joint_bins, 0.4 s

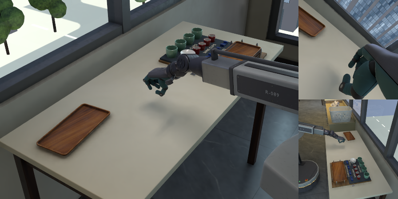R joints -9 79 109 18 -32 -24, 755 155 894, 19 7 -98, 91 35 20, 5, tips 17 30 104, 18 65 105, 6 36 87, -9 31 79, -18 32 70. Torso joints 680. Base. Camera -389 854 1755, 72 -42 -56, -52 -86 -2

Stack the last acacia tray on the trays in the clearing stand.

89 128 144 73 136 199 13 128 128 128 128 128 128 128 128 128 128 128 128 128 128 128 128 128 128 128
